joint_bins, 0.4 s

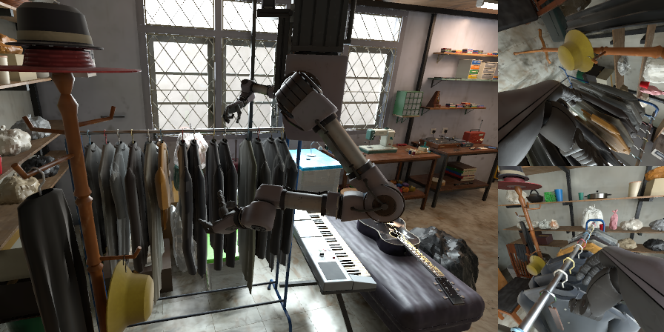R joints 13 77 65 127 -89 -32, 400 -582 1399, -18 60 -78, 92 38 7, 35, tips 15 22 124, 23 72 125, 5 72 125, -11 40 66, -27 37 59. L joints -49 14 137 52 -29 100, 296 185 1243, 64 -76 15, -46 -21 86, 96, tips 15 12 123, 26 -105 124, 5 -106 125, -16 -106 122, -40 -102 103. Torso joints 805. Base. Camera 37 1026 1702, 15 -93 -33, -98 -17 3

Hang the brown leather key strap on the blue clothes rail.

180 117 114 91 96 139 106 128 126 128 128 129 128 128 129 128 128 128 128 128 128 128 128 128 128 128 128 128 255 128 128 128 128 128 128 128 128 128 128 128 128 128 128 128 128 128 128 128
